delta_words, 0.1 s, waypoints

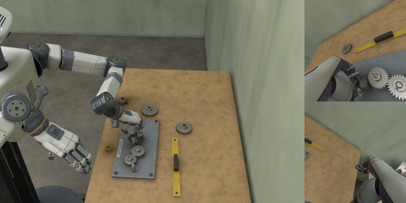R -243 748 640, 0 100 0, 97 0 -23, 96, tips 15 -12 123, 21 106 124, 4 106 125, -13 107 122, -28 104 102. L -95 1030 1013, 0 100 0, -94 0 -35, 17, tips 16 -30 124, 24 -63 125, 7 -61 125, -10 -43 56, -22 -42 51. Camera 1105, -1 64 77, 100 1 0

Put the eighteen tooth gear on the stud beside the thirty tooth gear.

R right 0 tipaway 0 L left 2 down 11 ccw 1 close 15t501485496i499507498m500507497r500500500l501501500
